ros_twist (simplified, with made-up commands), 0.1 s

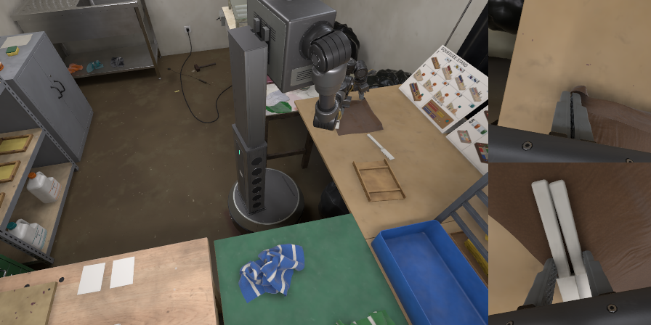R 416 -18 860, 1 -8 -100, 75 -66 6, 36. L 649 66 860, 34 -6 -94, -19 -98 0, 1. Base. Camera -466 -911 1864, 21 60 -77, 93 -37 -4

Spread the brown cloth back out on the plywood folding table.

right_twist: {linear: {x: 0.017, y: -0.011, z: 0.009}, angular: {x: 0.00, y: 0.00, z: 0.09}}
right_gripper: {position: 0.034}
left_twist: {linear: {x: 0.000, y: 0.000, z: 0.000}, angular: {x: 0.00, y: 0.00, z: 0.00}}
left_gripper: {position: 0.000}
cmd_vel: {linear: {x: 0.000, y: 0.000}, angular: {z: 0.00}}
